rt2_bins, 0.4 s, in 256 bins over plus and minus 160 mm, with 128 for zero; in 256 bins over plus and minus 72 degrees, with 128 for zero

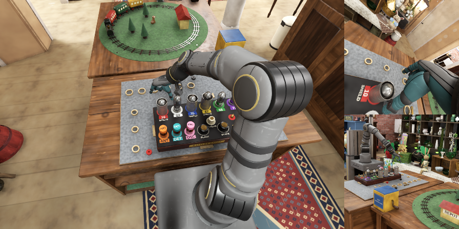R 472 125 186, 0 0 -100, 50 87 0, 60, tips 13 -10 103, 13 87 104, 5 37 63. Base. Head -9 56. Camera 10 148 725, 55 -8 -83, -15 -99 0

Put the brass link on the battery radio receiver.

0 141 124 152 129 130 115 131 128 140 121 128 117 122 128 128 128 128 128 128 128 128
